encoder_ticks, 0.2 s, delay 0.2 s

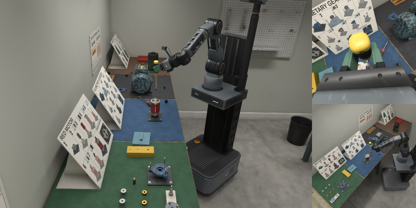R joints -5 14 108 -73 58 -68, 546 -108 322, 39 -78 -49, -89 -45 0, 33. Torso joints 506. Base. Camera 1606 998 840, -62 -64 -45, -73 68 4
1987,2206,3282,1214,2710,1274,33,506,0,0,2048

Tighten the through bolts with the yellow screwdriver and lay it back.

1971,2254,3281,1168,2705,1335,0,506,0,0,2048
